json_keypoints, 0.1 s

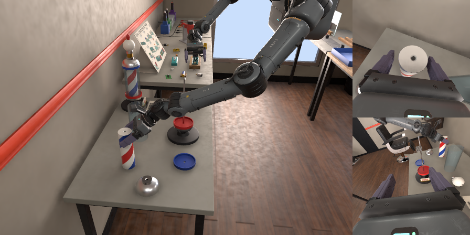R 438 -123 330, -8 95 -31, 99 6 -9, 90. L 712 399 161, 77 16 -62, 20 -98 0, 86. Base. Camera 402 1251 822, 9 -84 -54, -99 -11 0
{"right": {"points": [448.0, -237.1, 367.1, 383.8, -126.5, 334.9, 492.9, -120.3, 325.4]}, "left": {"points": [619.3, 379.7, 235.4, 722.5, 347.0, 161.3, 700.8, 450.8, 161.2]}, "base": [0.0, 0.0, 0.000]}

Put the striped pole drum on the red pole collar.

{"left": {"points": [619.4, 379.7, 235.3, 718.5, 366.7, 161.1, 704.9, 431.4, 161.1]}}
